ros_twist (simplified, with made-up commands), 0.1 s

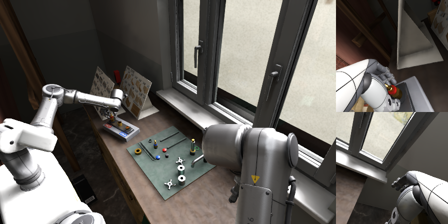R 454 -481 1224, 0 1 -100, 88 -48 0, 104, tips 9 -10 133, 25 112 135, 7 113 135, -11 113 131. L 582 560 870, 0 0 -100, 32 -95 0, 35, tips 14 -25 134, 26 -76 136, 7 -76 135, -11 -44 71. Base. Camera 101 -566 1690, 55 61 -57, 71 -70 -5

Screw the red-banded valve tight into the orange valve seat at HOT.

right_twist: {linear: {x: 0.000, y: 0.000, z: 0.000}, angular: {x: 0.00, y: 0.00, z: 0.00}}
right_gripper: {position: 0.104}
right_thumb: {thumb_x: 0.000, thumb_y: 0.000, thumb_z: 0.000}
right_index: {index_x: 0.000, index_y: 0.000, index_z: 0.000}
right_middle: {middle_x: 0.000, middle_y: 0.000, middle_z: 0.000}
right_ring: {ring_x: 0.000, ring_y: 0.000, ring_z: 0.000}
left_twist: {linear: {x: 0.001, y: 0.012, z: -0.004}, angular: {x: 0.00, y: 0.00, z: 0.00}}
left_gripper: {position: 0.030}
left_thumb: {thumb_x: 0.007, thumb_y: -0.019, thumb_z: 0.000}
left_index: {index_x: 0.000, index_y: 0.030, index_z: 0.000}
left_middle: {middle_x: 0.000, middle_y: 0.025, middle_z: 0.000}
left_ring: {ring_x: 0.000, ring_y: 0.000, ring_z: 0.000}
cmd_vel: {linear: {x: 0.000, y: 0.000}, angular: {z: 0.00}}
